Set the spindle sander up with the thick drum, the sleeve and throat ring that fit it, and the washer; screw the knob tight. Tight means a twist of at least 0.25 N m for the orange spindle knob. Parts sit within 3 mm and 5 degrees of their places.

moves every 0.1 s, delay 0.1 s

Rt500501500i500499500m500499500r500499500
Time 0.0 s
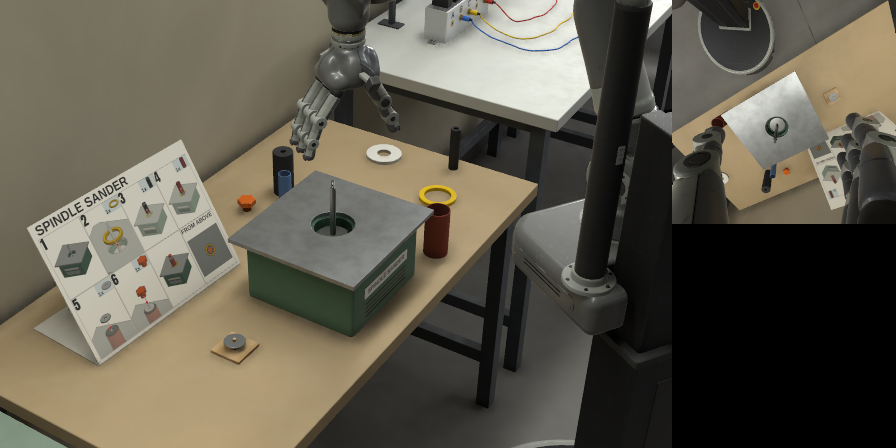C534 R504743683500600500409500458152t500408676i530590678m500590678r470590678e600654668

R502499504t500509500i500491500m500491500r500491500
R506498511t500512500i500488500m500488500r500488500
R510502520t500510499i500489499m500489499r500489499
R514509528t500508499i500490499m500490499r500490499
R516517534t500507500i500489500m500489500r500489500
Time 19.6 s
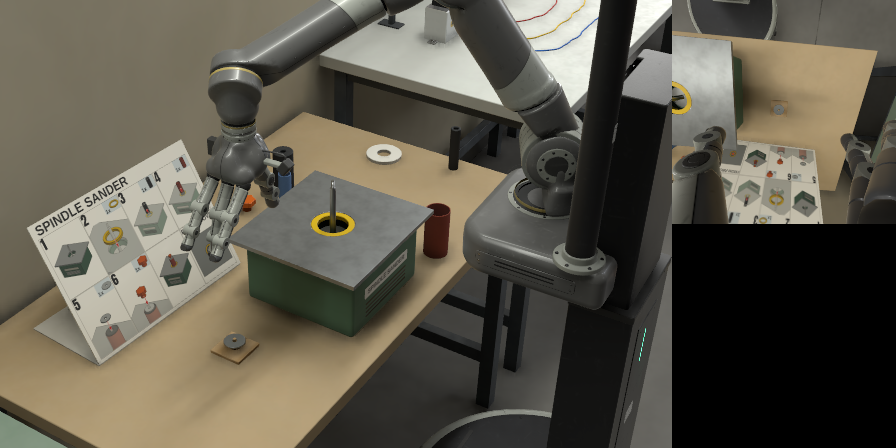C534 R458769648500600500449500414152t500409676i530624657m500588678r470624657e546664675

R502494525500502500500t500510499m500489499
R502499535t500509500m500489500
R502503544500502500500t500507500m500488500
R503506550500502500500t500506500m500488500
R504508552500502499500t500506499m500488500
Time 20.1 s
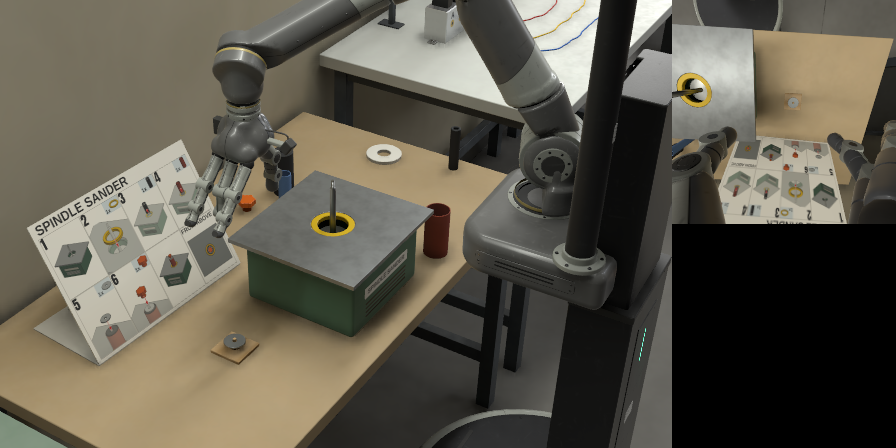C534 R459769670500600500446500416118t500425677i530625657m500567678r470625657e550662681

R504510552500502499500t500507499m500488500
R503512552500503500500t500508499m500488500
R503512552t500509500m500488500
R503511551500502500500t500509500m500488500
R503512551500502500500t500510500m500495500
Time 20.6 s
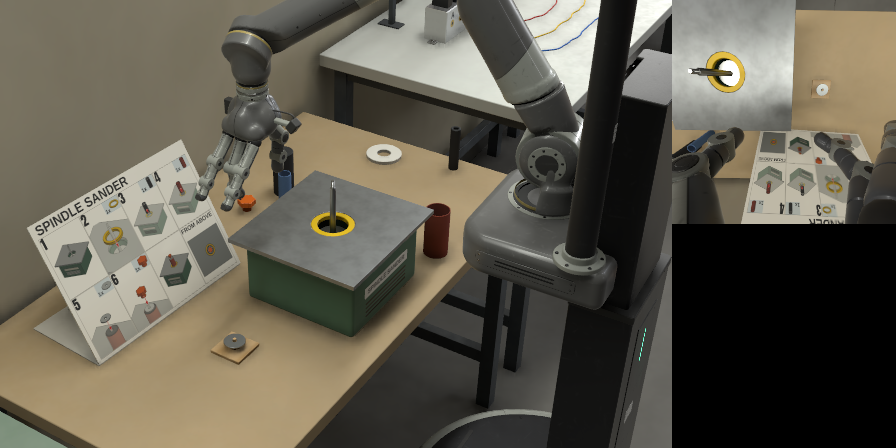C534 R461775699500600499442500418088t500436676i530625657m500548678r470625657e550663691

R503513551501502500500t500510500m500495500
R504513551501502500500t500510500
R503513551500502500500t500510500m500497500
R503514551500503500500t500506500m500499500
R503515551t500506499i500497502m500487498r500497503
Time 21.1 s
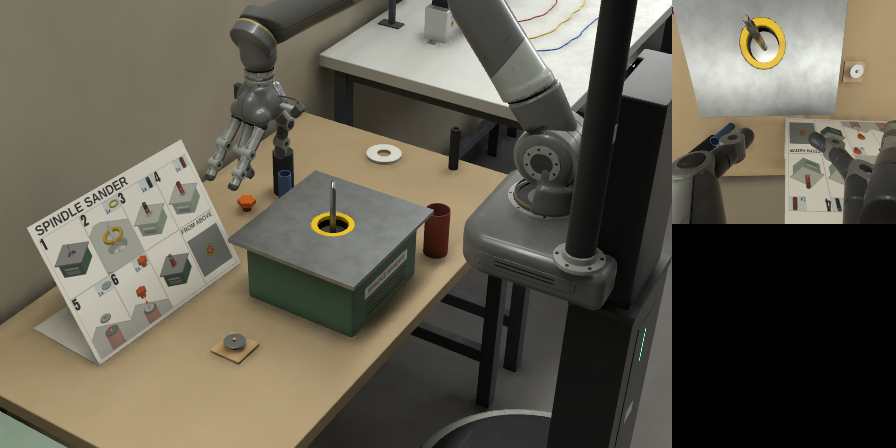C534 R463782728501600499439500421071t500450676i530625657m500543678r470625657e547669702

R504515550501502500500t500504500i500500499m500499500r500500501
R504515551501502500500t500502500i500501499m500499500
R503515551500502501500t500503500m500506501r500501499
R503516550500502501500
R503517550501502500500m500502500
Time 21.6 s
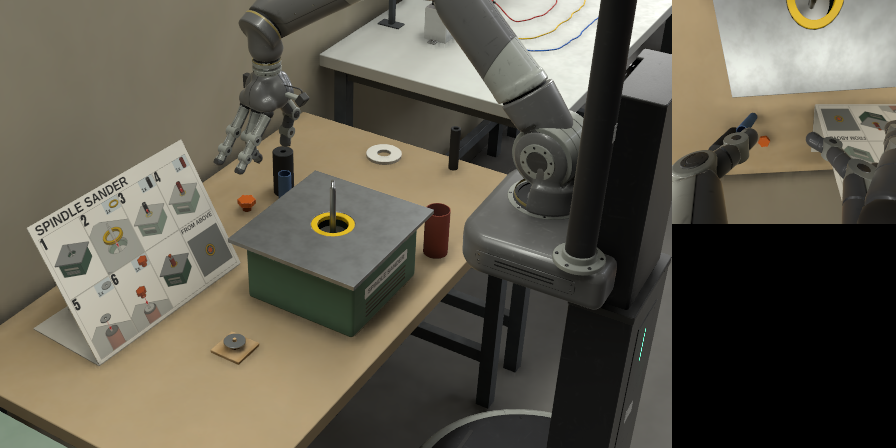C534 R465791756501600499436500423065t500454676i530625657m500542678r470623659e543678716

R503517550501502500500r500502498
R503517550501502500500
R503518549501502501500r500503497
R503519549500502501500
R504520549500502500500
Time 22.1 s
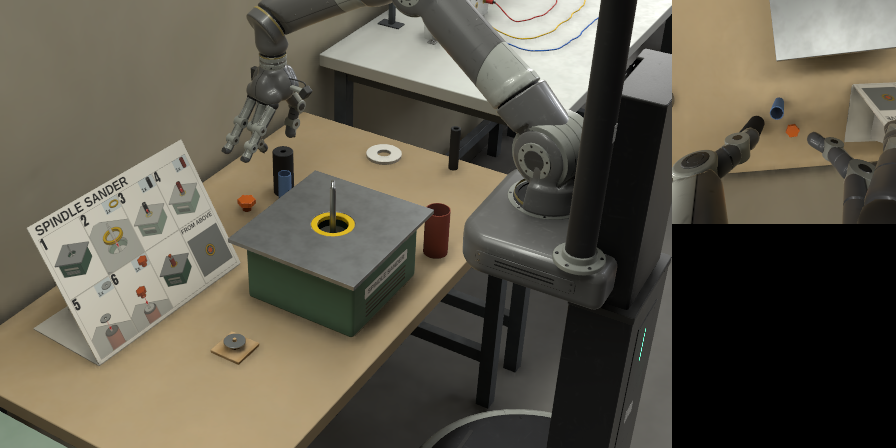C534 R466800781501600499433500425064t500455676i530625657m500542678r470623659e539690727

R503522547501502500500
R502521540501502501500
R502519531501502501500
R502515521501502500500
R500512512501502500500
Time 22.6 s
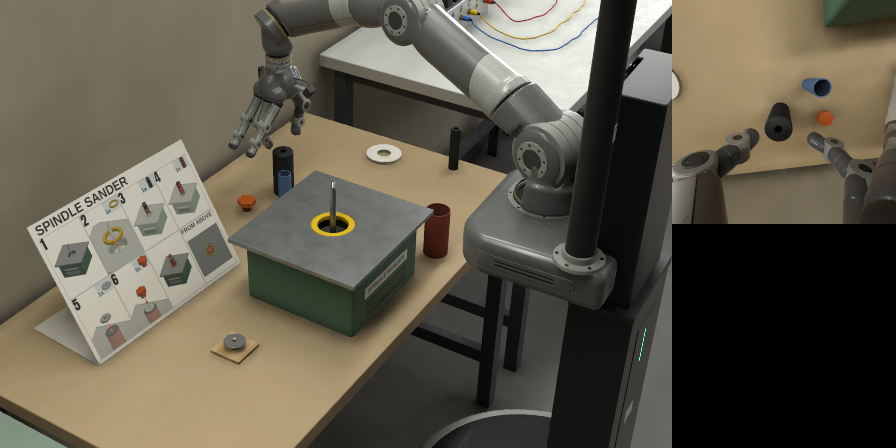C534 R468812803502600499430500428064t500455676i530625657m500542678r470622659e536710740

R499507505
hold
R501500500
hold
hold
